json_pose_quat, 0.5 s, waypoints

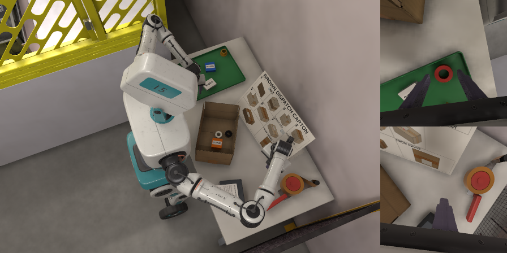R 481 -279 168, 0 0 -100, 34 -94 0, 0. L 294 283 44, 1 7 -100, -99 17 0, 73. Base. Camera 3 -551 1664, 12 37 -92, 94 -33 -1
{"right": {"position": [0.481, -0.279, 0.168], "rotation": [0.000, -0.985, -0.174, 0.000], "gripper": 0.000}, "left": {"position": [0.294, 0.283, 0.044], "rotation": [0.026, -0.645, 0.763, 0.023], "gripper": 0.073}, "base": [0.000, 0.000, 0.000]}

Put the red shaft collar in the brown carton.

{"left": {"position": [0.294, 0.283, 0.021], "rotation": [0.027, -0.645, 0.763, 0.022], "gripper": 0.033}}
